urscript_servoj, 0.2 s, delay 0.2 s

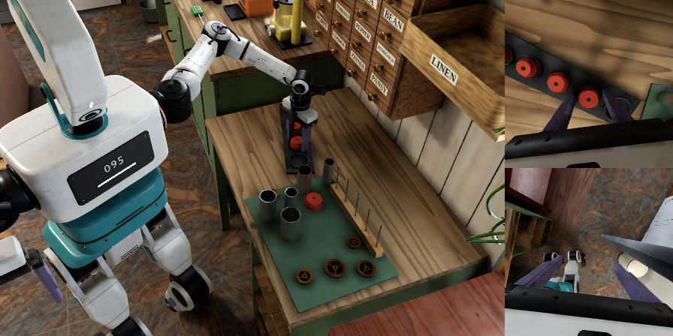R joints -2 123 34 117 -45 99 -125, 300 -310 396, -1 0 -100, -22 -97 0, 128. L joints 86 121 -112 92 -89 64 -128, 132 670 34, 0 1 -100, 99 -15 0, 67. Torso joints 313. Base. Camera 852 -265 1128, -49 48 -72, 71 70 -2
servoj([-0.0291, 2.1462, 0.6007, 2.0441, -0.7939, 1.7277, -2.1879]) # right
rq_move(0) # right
servoj([1.4942, 2.1117, -1.9468, 1.6095, -1.5534, 1.1252, -2.2343]) # left
rq_move(122) # left
set_torso([0.313])
set_base([0.000, 0.000, 0.0000])

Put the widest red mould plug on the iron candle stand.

servoj([-0.0288, 2.1452, 0.6002, 2.0445, -0.7947, 1.7278, -2.1882]) # right
servoj([1.4831, 2.1161, -1.9125, 1.6139, -1.5463, 1.1573, -2.2367]) # left
rq_move(110) # left
set_base([0.000, 0.000, 0.0001])
